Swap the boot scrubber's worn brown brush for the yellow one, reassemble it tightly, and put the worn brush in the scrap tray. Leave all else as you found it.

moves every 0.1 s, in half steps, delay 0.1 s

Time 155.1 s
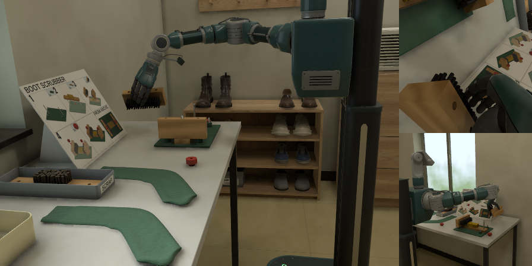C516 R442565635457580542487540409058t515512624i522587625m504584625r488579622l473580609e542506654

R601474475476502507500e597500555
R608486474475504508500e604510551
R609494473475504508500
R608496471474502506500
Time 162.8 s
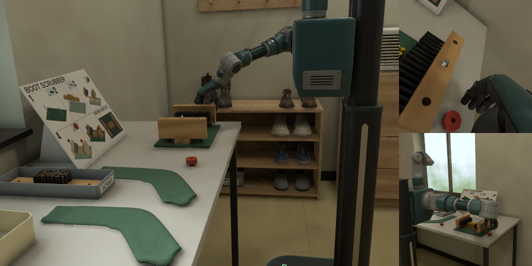C516 R505587642500600500405500531047t515516624i521578626m504578625r488578622l472580609e601518671

R497540502500492500500
R500534500500496500500t500502501i500497500m500497500r500497500l500497500
R501522497t500504501i500495500m500495500r500495500l500495500
R501512497t500505500i500495500m500495500r500495500
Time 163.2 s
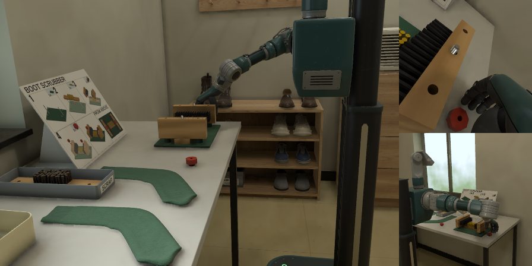C516 R505595643501600500404501526045t515517624i521577626m504576625r488577622l472579609e600519671

Rt500505500i500495500m500495500r500495500l500495500
Rt500505500i500495500m500495500r500495500l500495500
Rt500504500i500494500m500495500r500495500l500495500
Rt500505500i500494500m500494500r500495500l500495500
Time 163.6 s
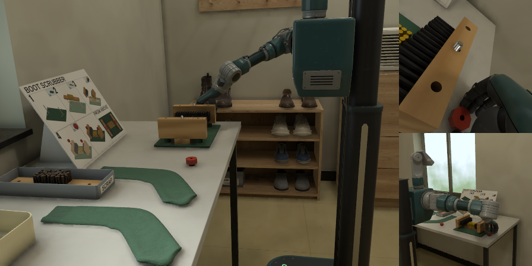C516 R505596643501600500404501526032t515523625i521570626m504570625r488571622l472572609e599519671

Rt500500499i500499500m500495500r500495500l500495500
Rm500494500r500495500l500495500
Rm500494500r500495500l500494500
Rt500507499i500495499m500499499r500495500l500495500
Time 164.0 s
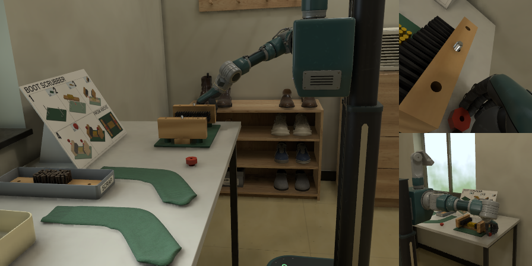C516 R505596643501600500404501526029t515522624i521569626m504564626r488564622l472566609e599519671

R501494497t501517497i500491498m501498498
R502490496t502524494i500488497m501497497
R501480497t502520495i500489497m500495498
R502470499t502517496
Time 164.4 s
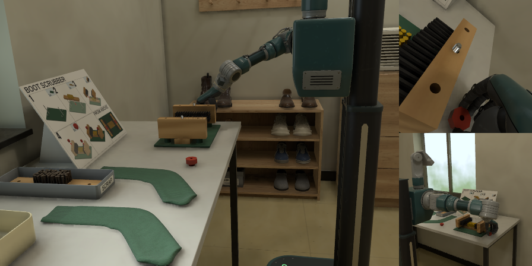C516 R505595643501600500404501527026t515525624i521568626m504565625r488560622l472562609e599519671

R501460497
R501456497i499488497
R501458497
R502464499
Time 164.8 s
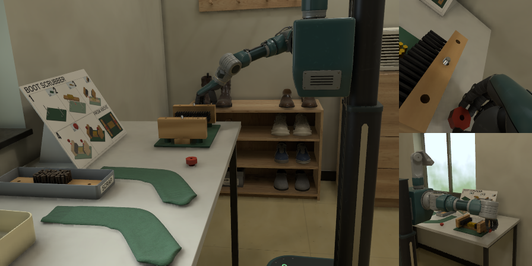C516 R505587643500600500404500527026t515525624i521568626m503564625r488560622l472562609e601518671

R501480497
R501492497
hold
hold
R501472497500494500500
